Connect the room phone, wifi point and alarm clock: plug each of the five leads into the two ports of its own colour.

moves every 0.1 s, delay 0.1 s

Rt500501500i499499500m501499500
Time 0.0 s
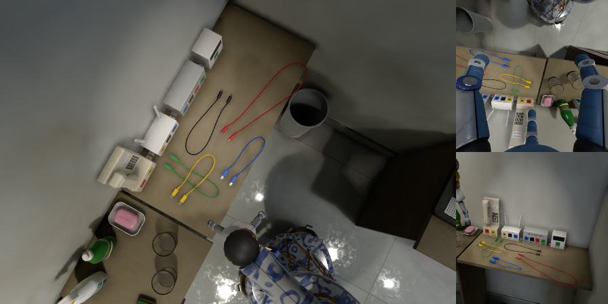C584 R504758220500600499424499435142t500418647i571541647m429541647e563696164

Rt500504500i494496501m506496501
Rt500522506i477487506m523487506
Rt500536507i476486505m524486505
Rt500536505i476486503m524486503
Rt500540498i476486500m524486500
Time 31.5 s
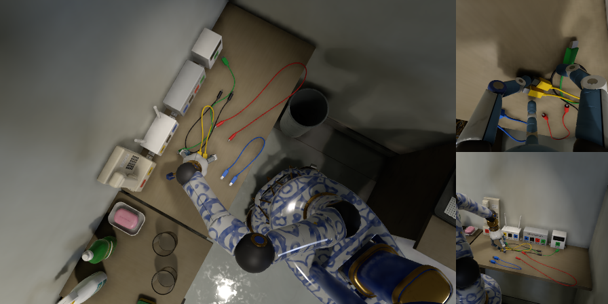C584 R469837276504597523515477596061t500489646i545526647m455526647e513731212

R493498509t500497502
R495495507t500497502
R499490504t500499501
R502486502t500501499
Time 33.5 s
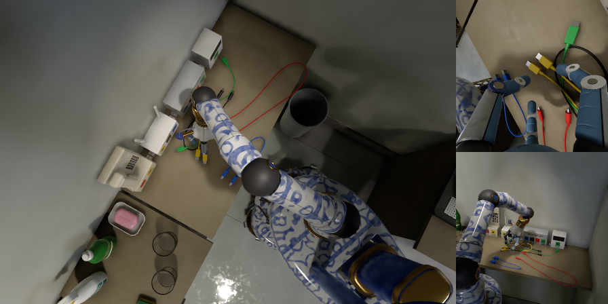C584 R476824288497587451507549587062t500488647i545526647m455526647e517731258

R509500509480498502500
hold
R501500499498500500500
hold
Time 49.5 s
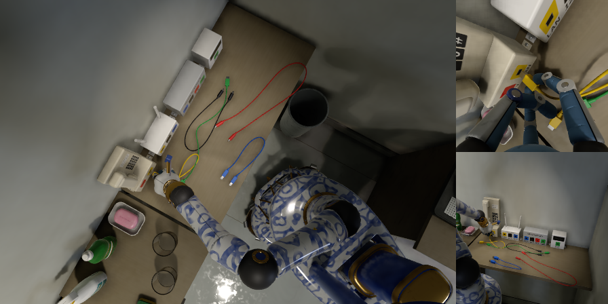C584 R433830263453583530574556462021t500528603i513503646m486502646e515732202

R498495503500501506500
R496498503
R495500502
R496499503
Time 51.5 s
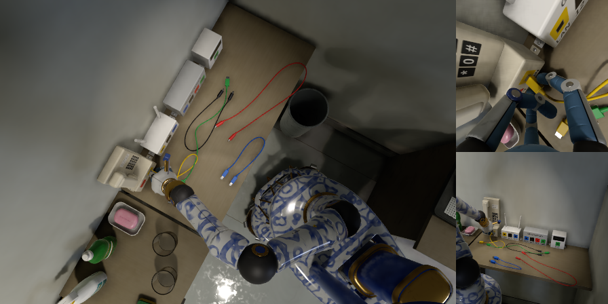C584 R429829265449580531570560462030t500528603i518510646m481509646e515731206

Ri499500500m501500501
R500500500i496498501m505499502
Ri495498501m505499501
Ri497499500m504499500
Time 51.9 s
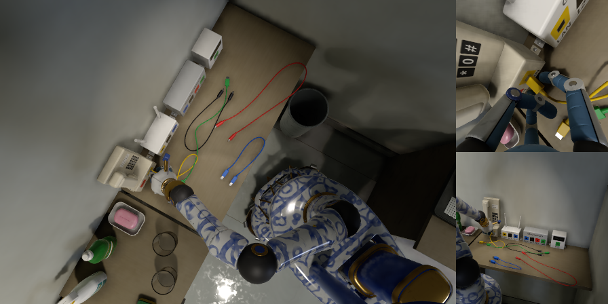C584 R429829265448580531570560462032t500528603i519510647m480510647e515731206

hold
hold
R505499497i499500500
R511499495499499501500
R514500494498499501500
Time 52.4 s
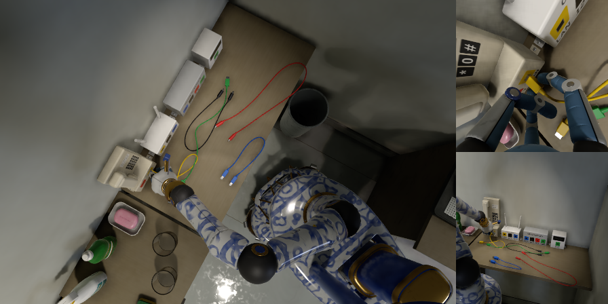C584 R430829264448580531570560462029t500528603i517510647m483509647e515730206

R513500495498499501500e508485511
R507500496499499500500e505493505
Re502498501
hold
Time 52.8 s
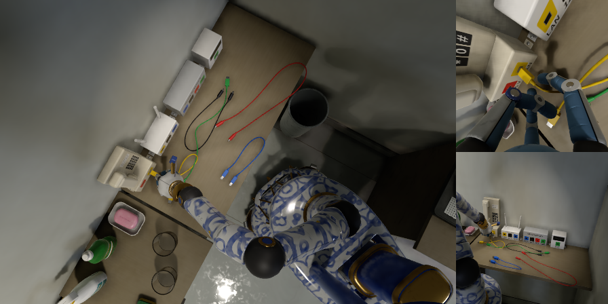C584 R435829262447580529570561462029t500528603i517510647m483509647e518724211

R501500500
hold
hold
Ri492495500m508496500
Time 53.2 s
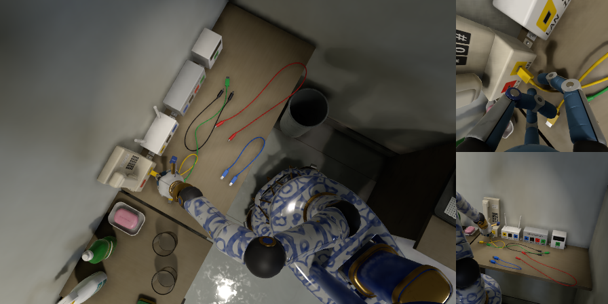C584 R435829262447580529570560462029t500528603i517510647m483509647e519724211

Ri487493497m513493497
hold
hold
Ri490494496m509495497
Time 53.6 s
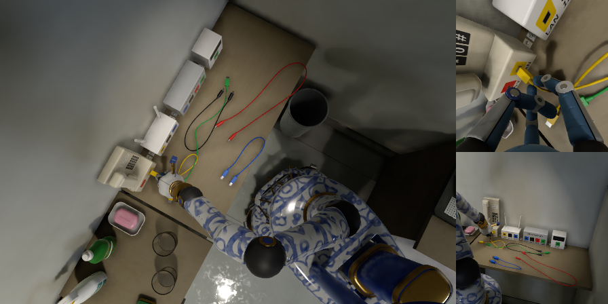C584 R435829262447580529570560462017t500528603i509505646m491505646e519724211

Ri485492492m513494494
Ri482491490m517492492
Rt500500499i480491488m519492490
Ri478492486m521493487
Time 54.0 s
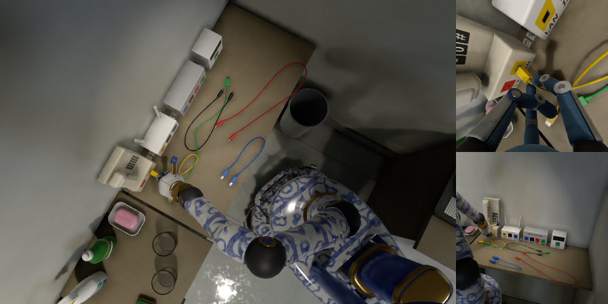C584 R436829262447580529570560462014t500528603i509503647m492502646e519724211

Ri477493486m522494486
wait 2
R495501502
R492502503
R490501505
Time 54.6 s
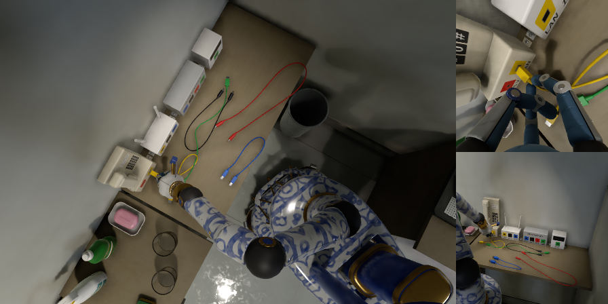C584 R435829261447580529571560462014t500528602i508503647m493503646e518724210

R490500506t500500501i492498495m506499496
R491499505t500500499i489495492m509496493
Ri487492490m511494491
Rt500500499i483487487m515489488
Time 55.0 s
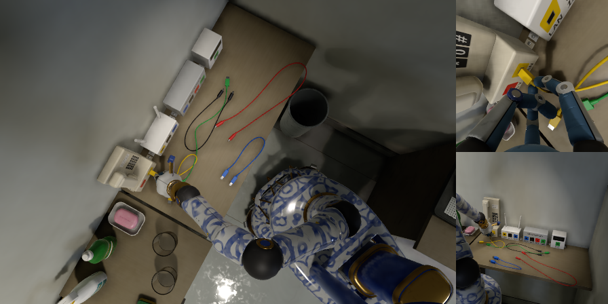C584 R433829262448580529571560462018t500528602i508508646m492507646e517726209

Ri483485487m517487487
R495500503t500500501i485485488m516487489
R492500505
R489499506
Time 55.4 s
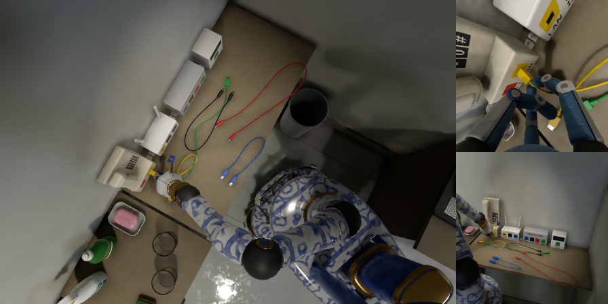C584 R433830262448580529571560462015t500528601i509504645m492503644e517726209

hold
R491499505i489496498m507498499
Ri487495498m510495499
Ri487495498m511494498
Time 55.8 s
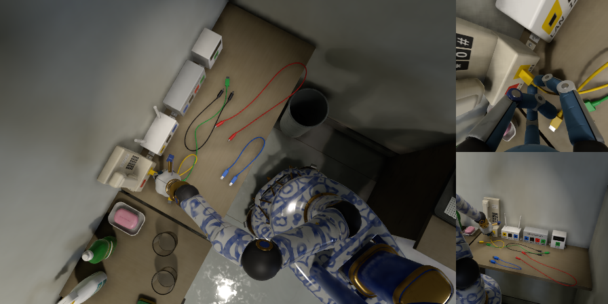C584 R433829263448580528571559462017t500528602i510506646m492505645e516727209

Rt500500499i499500499m500500499
Ri507503498m490505499
Ri511504499m489503499
Rt500500501i513501499m488501499
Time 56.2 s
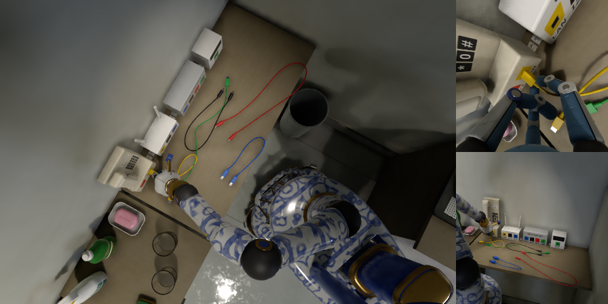C584 R432829264447580529571560462024t500528601i512512647m489511646e516727209

Ri514499498m488501498
Ri503499499m496501499
Ri497499500m501501501
Ri494499501m504500501
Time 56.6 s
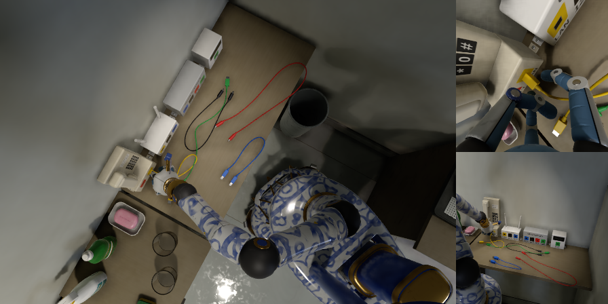C584 R431829264447580529570560462037t500528602i524511646m478512645e515728210

Rm503499501
Rm502499500
hold
Ri499500500
hold
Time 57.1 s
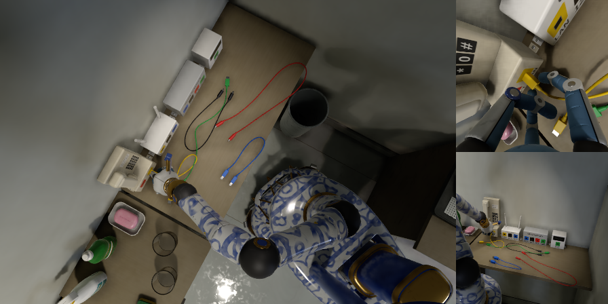C584 R431829264447580529570560462032t500528602i519510647m482511646e516728210

R501500499
R506500497
R511500494
R509500495
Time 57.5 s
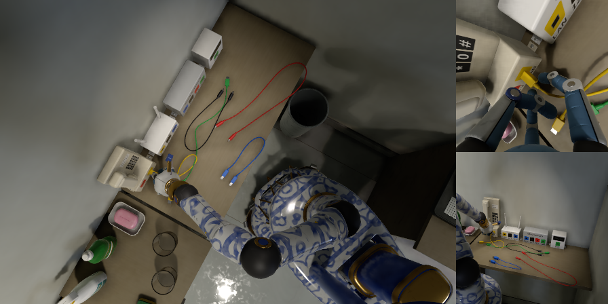C584 R432829263447580529570560462031t500528602i518510647m482511646e516727210

hold
hold
hold
Ri492496500m508495500
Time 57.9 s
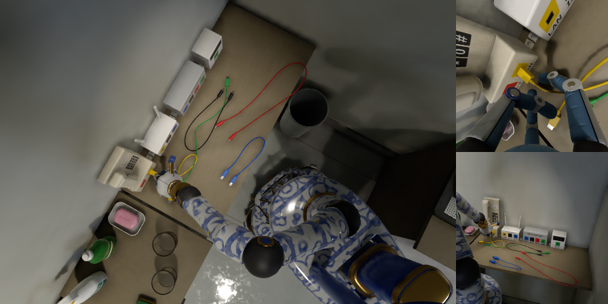C584 R434829262447580529570560462031t500528602i518510647m482511646e518725211

Ri487493498m512493499
Ri487492497m513492498
Ri491495497
Ri489493495m506496497
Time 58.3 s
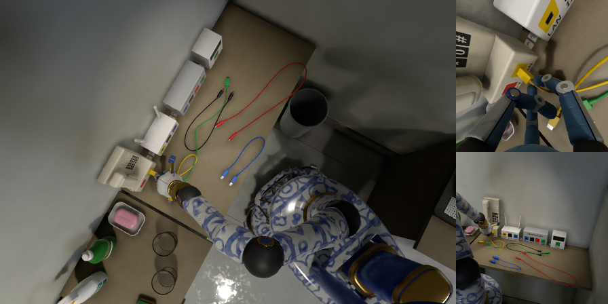C584 R434829262447580529570560462017t500528602i510505647m491505646e518725211

Ri484491492m510494495
Ri482491490m514493492
R499499500i480491488m518492490
Rt500500499i479491485m521493487
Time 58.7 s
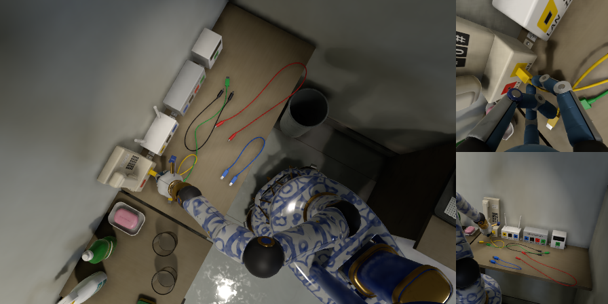C584 R434830262447580529570560462015t500528602i508503647m491503646e518725211

Ri478493485m522493485
Ri477494485m523495485
hold
hold
R495499502
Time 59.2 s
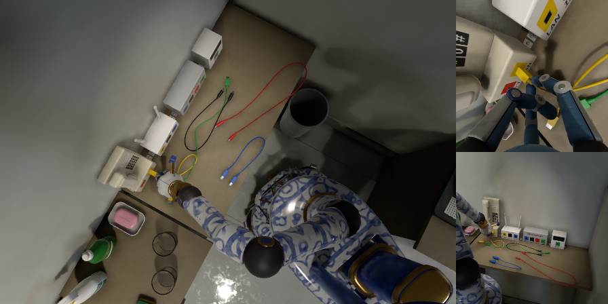C584 R434830262447580529571560462014t500528601i508502646m493502646e518725211

R492500503
R489500505
R487499506
R488499505i491494496m505494497
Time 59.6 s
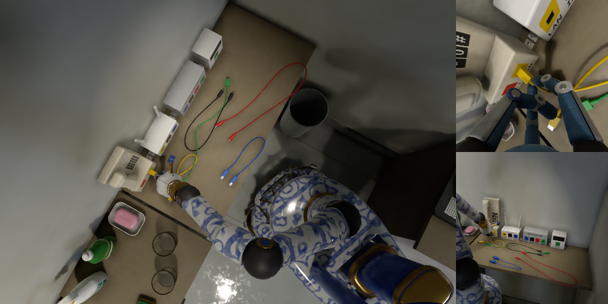C584 R433830263448580529571560462016t500528601i509506646m493506646e517727210

Ri487488492m507488495
Ri484485490m509483492
Rm511479489
R492499504t500500501m511478488
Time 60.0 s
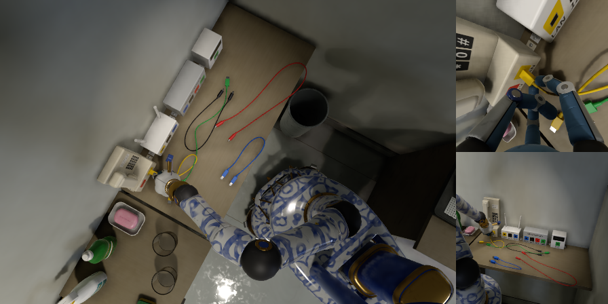C584 R432829263448580528571559462018t500528601i510508647m493507646e516728209

R489498505i484487490m511478487
R486496506
hold
Rm505494497
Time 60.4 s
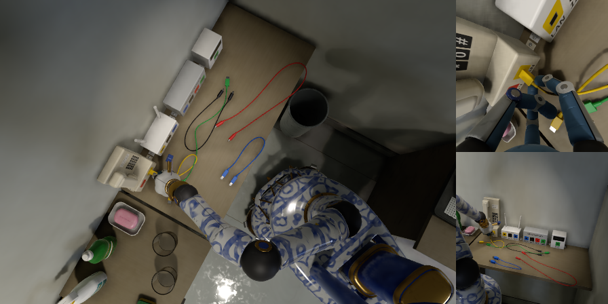C584 R432829263448581528571559462017t500528602i510508647m494506646e516729208

Rm507490495
Rm509485493
Rt500500499i499497498m499494497
Ri510505500m487501499
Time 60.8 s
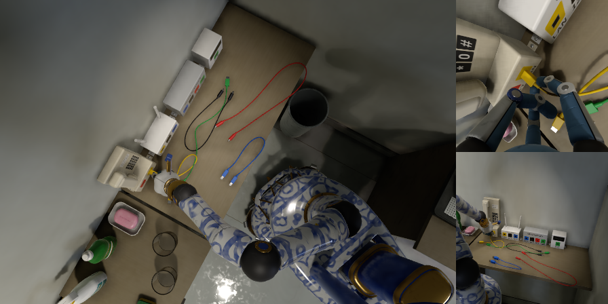C584 R432829263448581528571559462021t500528602i510511648m493510646e516729208

Ri511504499m487500499
Rt500500501i515501500m485497499
Ri516494502m493502500
Ri511488504m501503502
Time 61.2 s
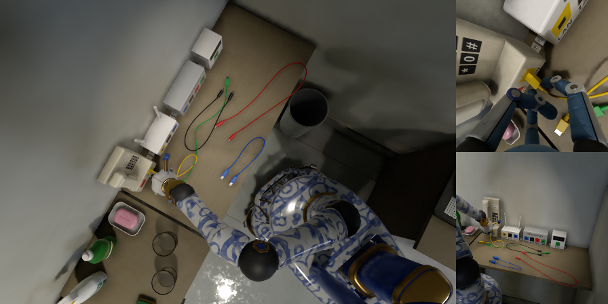C584 R429829264448580529571560462034t500528601i518519646m481510645e515730208

Ri497494501m504502502
Ri491498499m504500501
Rm502498500
Rm500498500
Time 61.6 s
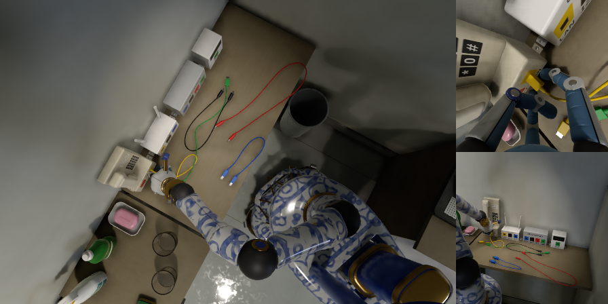C584 R429829264447580529570560462034t500528602i523510649m482512646e515730208

Ri498500499
hold
hold
R505500498i498500499
R510500496
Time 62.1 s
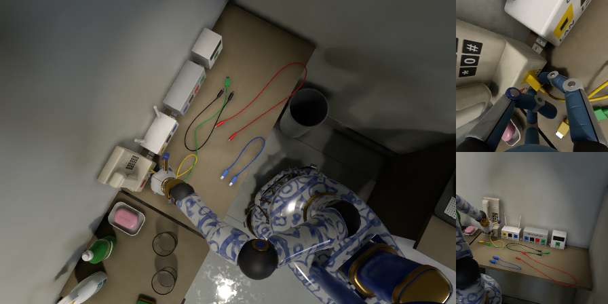C584 R429829264447580529570560462031t500528602i519511647m482511646e515730209

R512501496i497500499
R511500496
R507501497i501500500
R503500499
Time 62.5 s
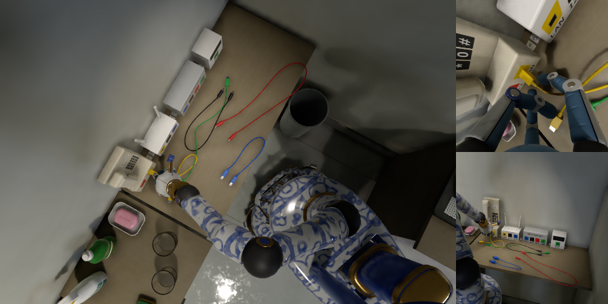C584 R433829263447580529570560462030t500528602i517511646m482511646e518725211

hold
hold
Ri491494500m508495500
Ri488493499m512493499
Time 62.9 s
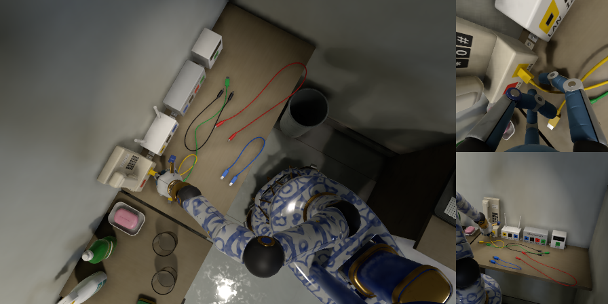C584 R434829263447580529570560462031t500528602i518511646m482511646e518725211

Ri487492497m513492497
hold
Ri490494495m507496497
Ri485493493m511494495
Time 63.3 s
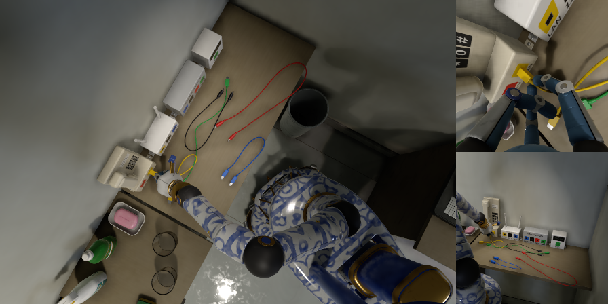C584 R434829262447580529570560462016t500528602i509505646m491504646e518725211

Ri483492492m515493493
Ri481493490m518492490
Ri479492487m520493488
Ri477493485m522493485
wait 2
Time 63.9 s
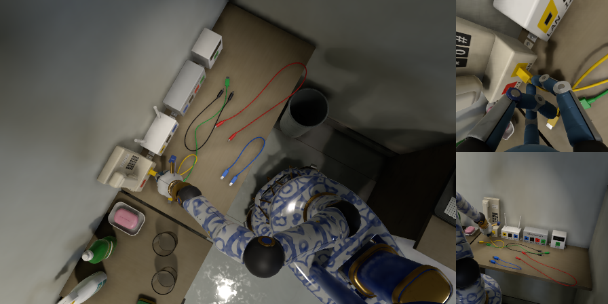C584 R434829262447580529570560462014t500528602i508503647m492503646e518725211

R496500501
R492501502
R489500504t500500499i494499497m505500497
R487499506i490499494m508499495
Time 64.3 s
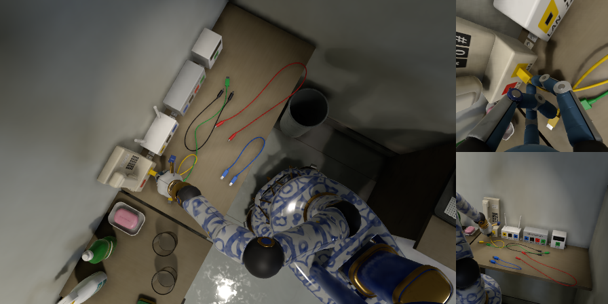C584 R434829262447580529571560462014t500528602i508503646m493503646e517726210

R488500505i486496491m510495494
Rt500500501i480490487m514490491
R493502503i479488487m515485490
Rm513483490
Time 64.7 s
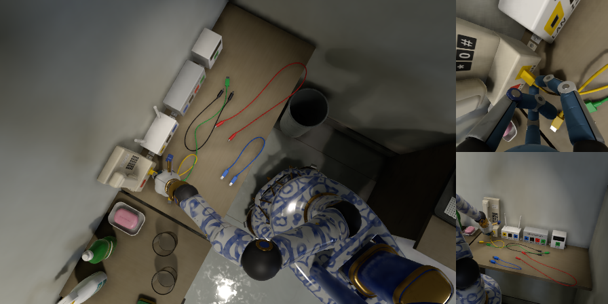C584 R432829263448580528571560462019t500528602i511508647m492508646e516728209

hold
R489501505
R487501505
R487501505
Rt500500499m507491496
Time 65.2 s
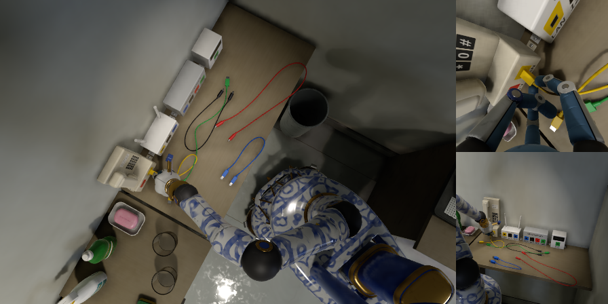C584 R432829263448581528571559462019t500528603i510508647m492508646e516728208

Rm511486493
Rm512483491
Ri496497496m501492496
Rt500500501i510505499m495496497
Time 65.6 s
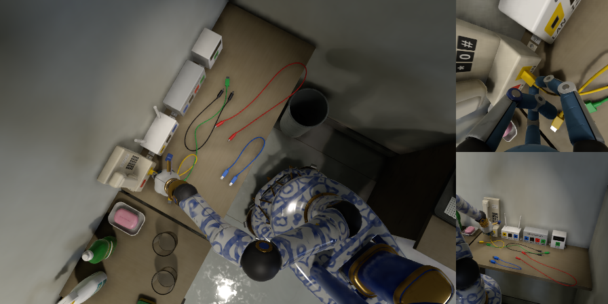C584 R432829263448581528571559462021t500528602i510510647m491509647e516728208

Rm487500499
R491502504i512504499m485498499
Ri514500501m489504501
Ri506498502m500504502
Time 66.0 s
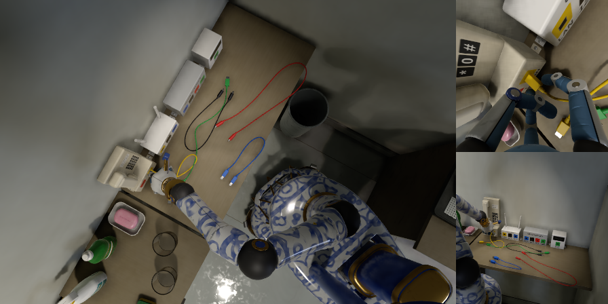C584 R429829264448580529571560462033t500528603i519516645m482508645e515730209

Ri498496502m504502502
Ri493496501
hold
Ri496498500
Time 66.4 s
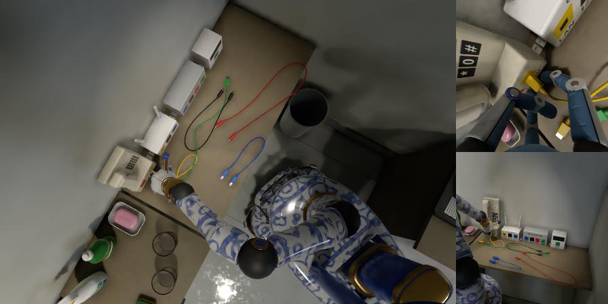C584 R429829265447580529570560462034t500528603i521512647m482511647e515730209

hold
Ri499499500
hold
R500498500500499500500
R502489499500496501500
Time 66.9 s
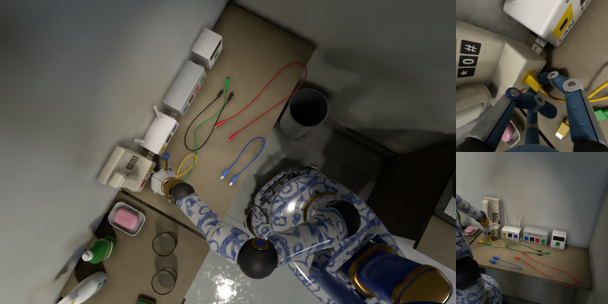C584 R429829265447580529570560462031t500528603i519511647m482511647e515729209

R504480498500493501500
R508482497500485501500i499499499
R511489495501477502500e516474537
R513491497500473503500
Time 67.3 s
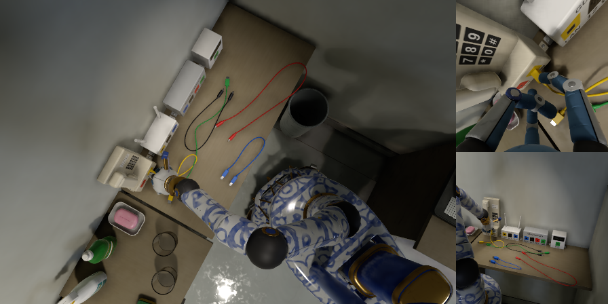C584 R431823263442579520575561475031t500528603i518510646m482511647e519721217

R513493494500469503500
R514496494500467503500
R515498495500468503500
R515499495499467503500
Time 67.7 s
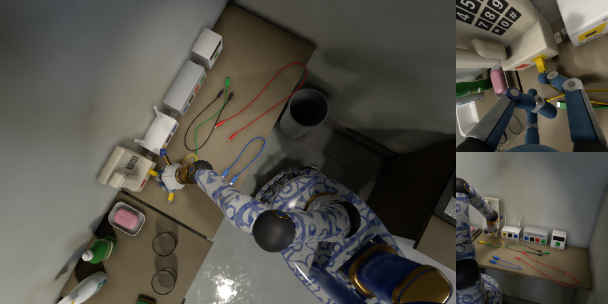C584 R437820260435576492575565510031t500528603i518510646m482511647e523716227

R515500494498467503500
R515502495498467502500
R515503495498467502500
R515504495497467502500e485520521
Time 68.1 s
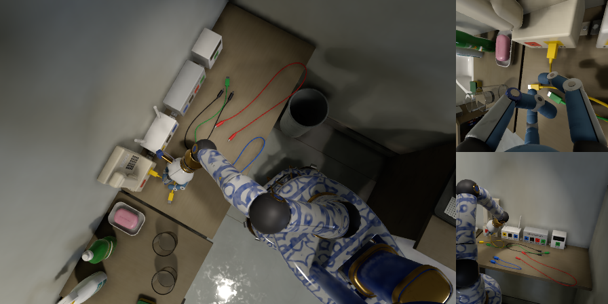C584 R443820256444573461559569543031t500528603i518510646m482511647e521719237

R515506495497467501500
R514509494497467500500
R514511494497467500500
R510508497497476500500
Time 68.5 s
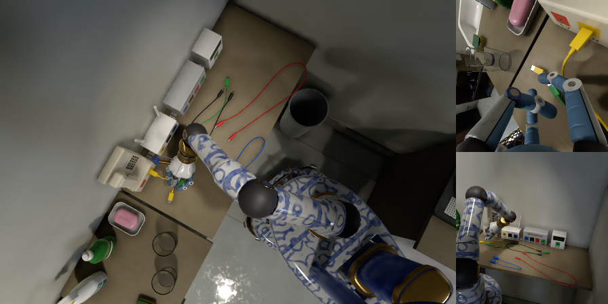C584 R449822253468570436530572563031t500528603i518510646m482511647e515728245

R505504499498489500500
hold
hold
Ri502501501m498501500
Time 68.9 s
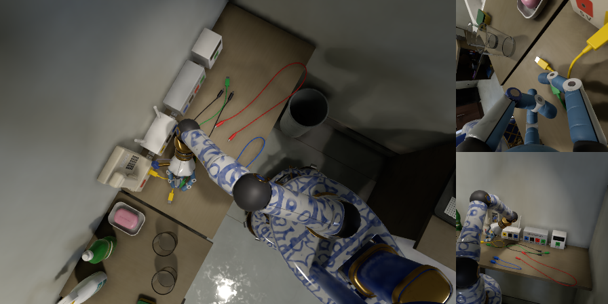C584 R452824252479568430520573565031t500528603i518510646m482511647e512734249

hold
hold
Ri501501500m499500500
hold
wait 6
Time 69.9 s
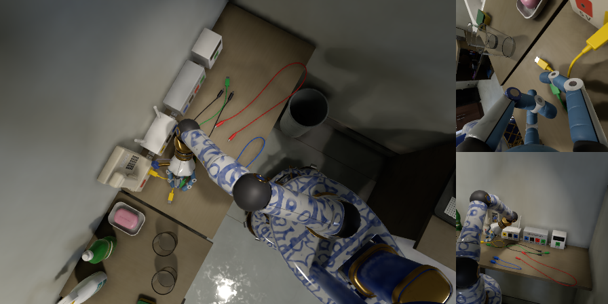C584 R452824252479568430520573565034t500528603i520511647m480512647e512734249

R492506490506501498500
R483513481511502497500
R481516478513502496500
R484516482511502497500
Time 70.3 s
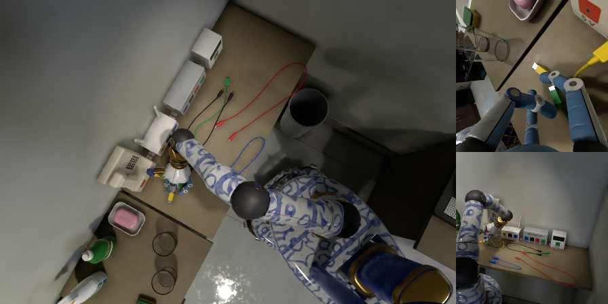C584 R447828247480576438524565572034t500528603i520512647m480512647e511733244

R489516489507502498500
R495516495504501499500
R499513499
R500510500e496506497
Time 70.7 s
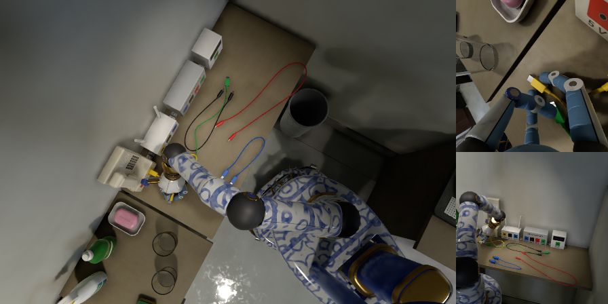C584 R443835243481582446527557577034t500528603i520512647m480512647e508736237

R500505500
R500504499m500503501
Ri500505502m500505502
Ri500508502m500508502
Ri489500502m511500502
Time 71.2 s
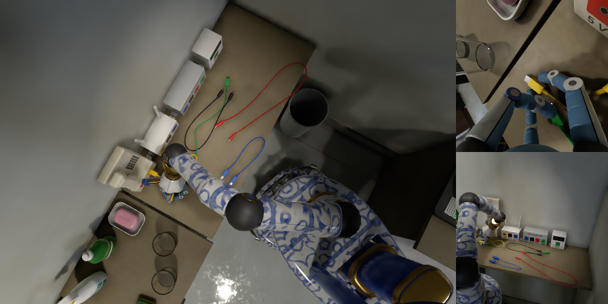C584 R443836243481582446527557577032t500528603i520509646m481509646e507737236

Ri484496497m516496497
Ri483497496m517497496
Ri479495491m521495491
Ri478496489m522496489
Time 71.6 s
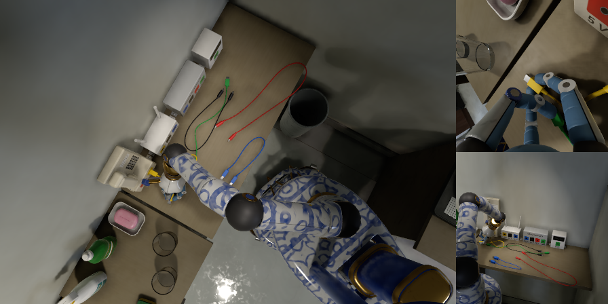C584 R443837243481582446527557577023t500528603i514506647m486505647e507737236

hold
Ri479498490m521498490
hold
hold
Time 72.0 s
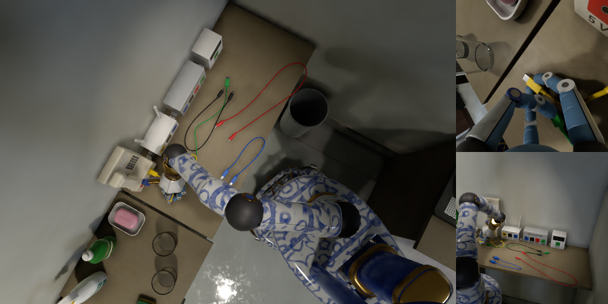C584 R443837243481582446527557577021t500528603i513504646m487504647e507738236

hold
Ri482494491m518494491
Ri481494490m519494490
hold
Rm519497491
hold
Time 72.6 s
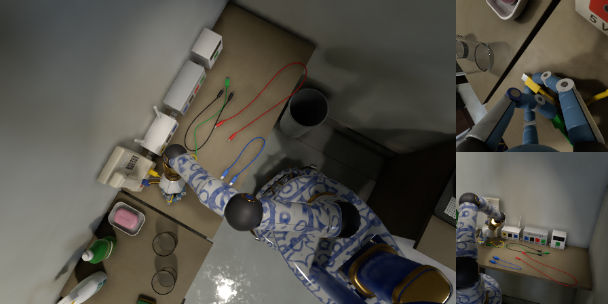C584 R443837243481582446527557577021t500528603i513502646m487501646e507738236

hold
hold
hold
hold
R501486502500503500500
